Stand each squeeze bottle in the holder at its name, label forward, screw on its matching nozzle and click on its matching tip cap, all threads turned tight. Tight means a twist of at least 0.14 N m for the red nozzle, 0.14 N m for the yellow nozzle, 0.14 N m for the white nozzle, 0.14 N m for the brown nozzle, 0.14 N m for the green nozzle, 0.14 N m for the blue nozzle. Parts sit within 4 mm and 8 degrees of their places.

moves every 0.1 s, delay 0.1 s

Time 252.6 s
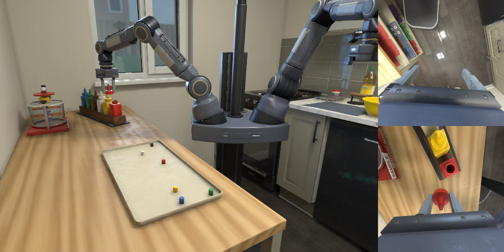C517 R390548572501600500589499546040e452472527 L635524436500600500600500499110e638456513

R503497540500489501500
R502502525500493500500
R501504514500496500500 L501500500
R501503505500498500500
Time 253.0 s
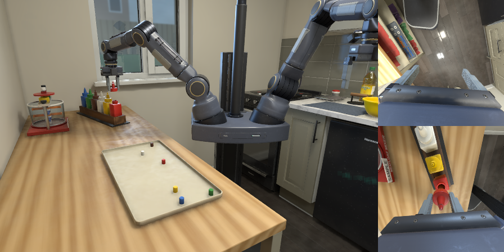C517 R391547586500600500582500557040e448476534 L635524436500600500600500499110e638456513

hold
R501499500
hold
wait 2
R501500500
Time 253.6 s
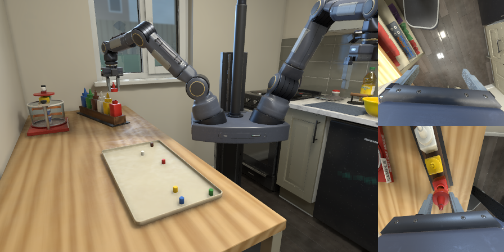C517 R391548587500600500581500558040e448476535 L635524436500600500600500499110e638456513

R502500499
hold
hold
R501499501
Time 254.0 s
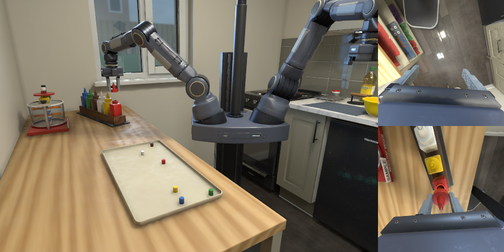C517 R391548587500600500581500558040e448476535 L635524436500600500600500499110e638456513

hold
R501503500503500502500
R502509498508499506500
R502516497512498510500
R502524498514497511500
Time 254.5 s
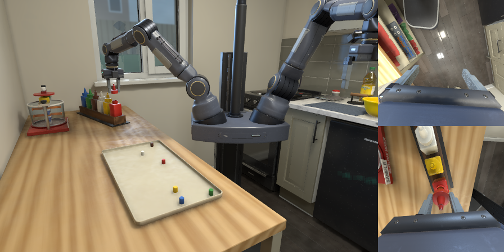C517 R391550587497600505581500559040e450474533 L635524436500600500600500499110e638456513

R502525499511498508500e508493486
R501519500506499504500e500499491
R499510502
R498504505
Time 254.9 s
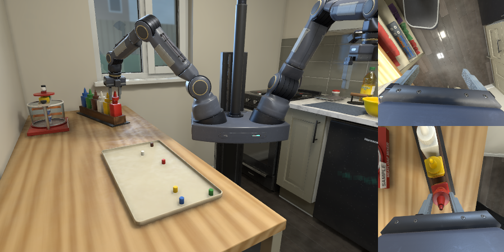C517 R391560586485597520579499561040e453470527 L635524436500600500600500499110e638456513

R498501505497500498500
R499501503492500495500
R499502502488500492500
R500503501486500489500
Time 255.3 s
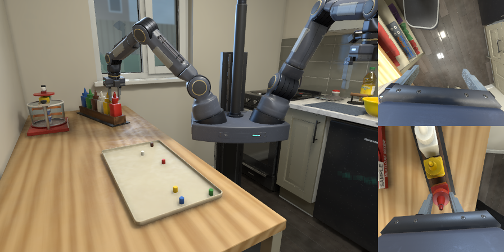C517 R391561587490599513579500561040e450473529 L635524436500600500600500499110e638456513

R501503500489500491500
R501502500494500495500
hold
hold
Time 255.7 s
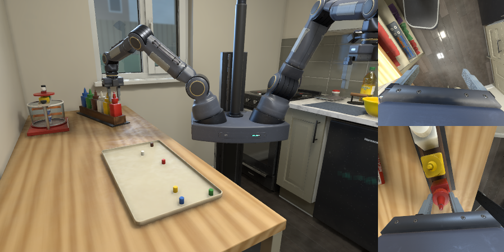C517 R391562587500600500579500561040e444480535 L635524436500600500600500499110e638456513

hold
R501501500
R502503499500504501500
R502503499500522501500
R501501500500542500500
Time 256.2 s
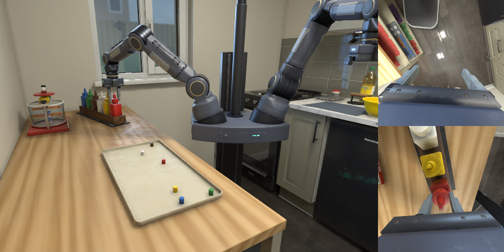C517 R391563587500600500580500559040e444480535 L635524436500600500600500499110e638456513

R500501501500553500500
R500501500500556500500e493509491
R501501500500557500500
R501501500500557500500
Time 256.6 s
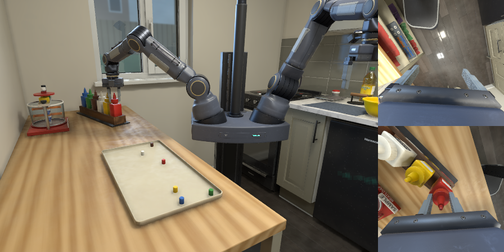C517 R391563587500600500600500498040e442482532 L635524436500600500600500499110e638456513

R501501501500556500500
R500501501500555500500
R500501501500556500500e493510492
R500501501500556500500
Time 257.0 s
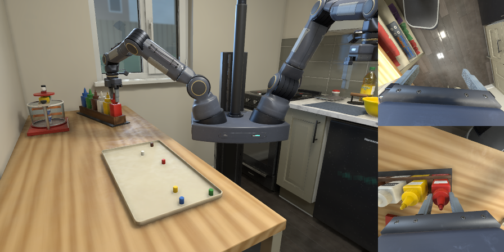C517 R391563587500600500575500434040e440485530 L635524436500600500600500499110e638456513

R501501501500556500500
R501501501501557500500
R501501501501557500500e494511492
R500501501500556500500
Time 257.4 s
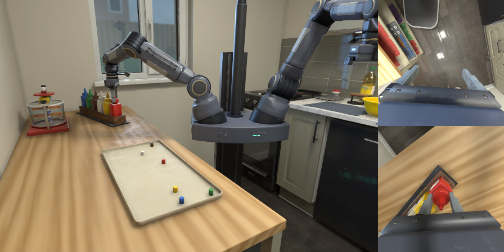C517 R391563587501600500506500400040e438488527 L635524436500600500600500499110e638456513

R500501501500555500500
R501501501500556500500e494511493
R501501501501557500500
R501501501501556500500
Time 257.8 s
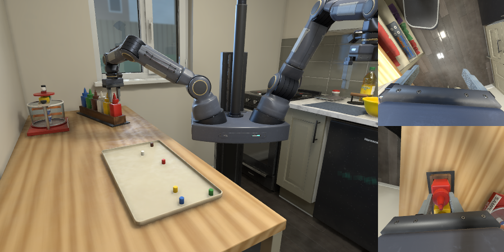C517 R391563587500600499426500432040e436492524 L635524436500600500600500499110e638456513

R501501501500557500500
R501501501500555500500e495511496
R501501501500555500500
R501501501500556500500
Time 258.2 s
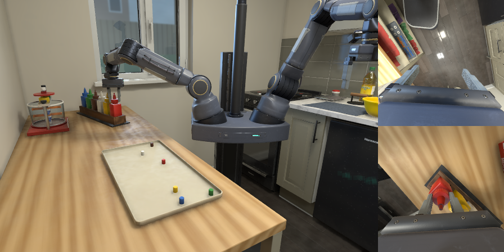C517 R391563587500600499400500504040e434496522 L635524436500600500600500499110e638456513

R501501501500556500500e495512496
R501501501500556500500
R501501501500556500500
R501501501500556500500e495511497
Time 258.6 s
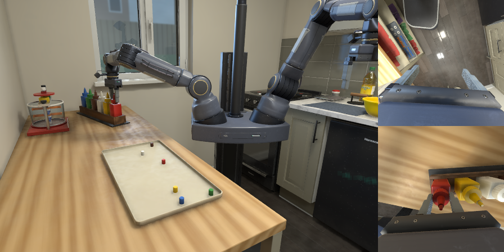C517 R391563587500600500426500567040e432500521 L635524436500600500600500499110e638456513

R501501501500556500500
R500502501500557500500
R500501501500556500500e497511497
R501501501500554500500
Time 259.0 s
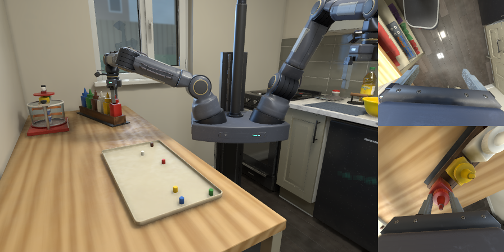C517 R391563587500600500505500600040e431504520 L635524436500600500600500499110e638456513

R501501501500546500500
R501501501500539500500
R501501501500535500500e495517498
R500501501500525500500e493526497
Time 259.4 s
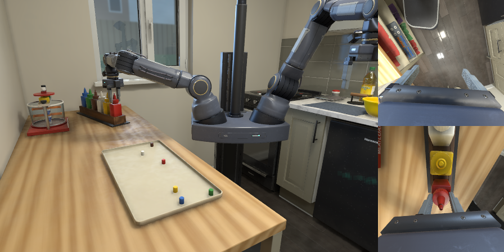C517 R391564587500600500566500575040e430506519 L635524436500600500600500499110e638456513

R500501501500512500500
hold
hold
R501501501500500500510
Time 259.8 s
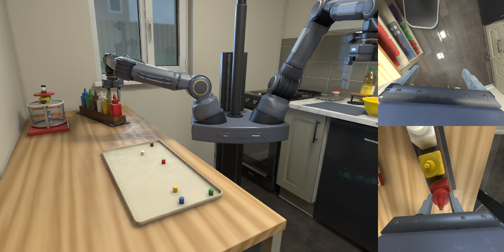C517 R391564587500600500581500558040e428513519 L635524436500600500600500499110e638456513

R501501501500500500508
hold
hold
hold
